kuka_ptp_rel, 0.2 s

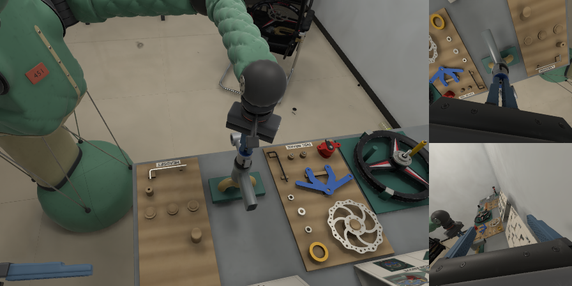R joints 141 -8 111 112 -65 -97 73, 699 -599 448, 91 33 -23, 30 -94 -16, 110. L joints 101 8 -86 75 -82 97 -32, 832 -164 226, 0 0 -100, -99 17 0, 8. Torso joints 506. Base. Camera 816 -568 772, -10 58 -81, 97 23 5

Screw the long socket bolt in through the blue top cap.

L: PTP_REL {A1 -0.69, A2 -0.04, A3 1.03, A4 0.00, A5 -0.84, A6 0.70, A7 -23.86}
L: GRIP(0.0)
